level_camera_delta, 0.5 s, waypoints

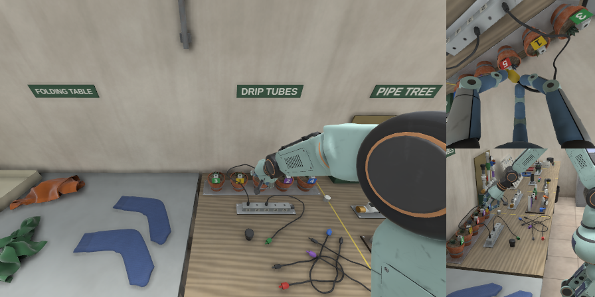R 166 511 529, -3 78 62, -47 -56 68, 18, tips 0 -33 147, 9 2 145, -8 3 145. Base. Camera 1550, 0 58 82, 100 0 0

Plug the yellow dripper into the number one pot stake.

R475500522508505511485t500500500i493499497m505499497 B500500500
